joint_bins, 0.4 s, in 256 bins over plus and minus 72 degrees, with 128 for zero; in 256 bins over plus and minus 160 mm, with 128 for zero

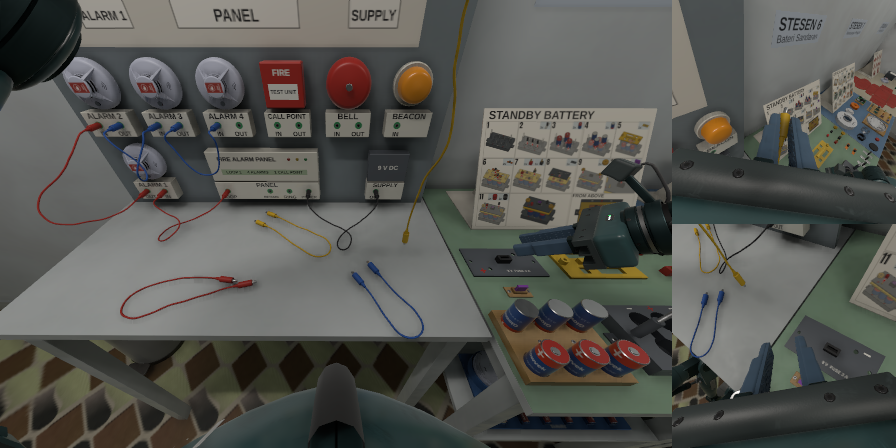R joints 87 99 -84 122 -68 52 -28, 408 -338 120, 50 50 -71, 70 -72 -1, 28. L joints 125 1 -75 64 -91 53 28, 512 -181 506, 60 -72 -35, -77 -64 0, 11. Torso joints 255. Base. Head 0 40. Camera 115 0 413, 77 0 -64, 0 -100 0

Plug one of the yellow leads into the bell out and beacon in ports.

128 128 128 128 128 128 128 64 129 131 122 152 120 130 152 0 128 128 128 128 128 128
